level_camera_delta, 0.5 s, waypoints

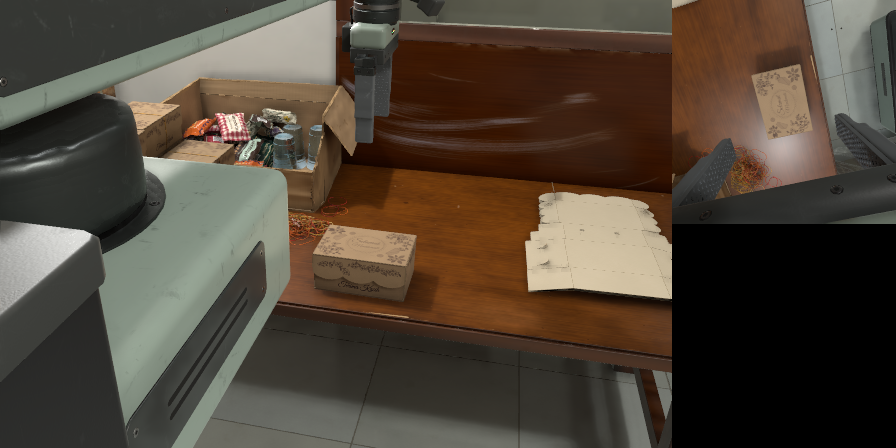R 55 312 942, 0 100 1, -25 1 -97, 110. Camera 592, 0 46 89, 100 0 0

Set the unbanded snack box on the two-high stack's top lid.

R500628500
